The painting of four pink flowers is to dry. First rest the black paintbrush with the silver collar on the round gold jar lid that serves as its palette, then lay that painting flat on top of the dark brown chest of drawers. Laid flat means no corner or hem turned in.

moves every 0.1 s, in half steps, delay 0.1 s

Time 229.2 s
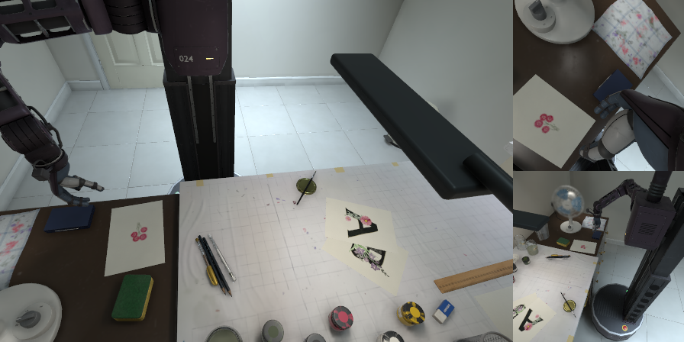C548 R403639346565574515428567483054t512506605i520572605m505572605r492534556l482533550e355557390

done
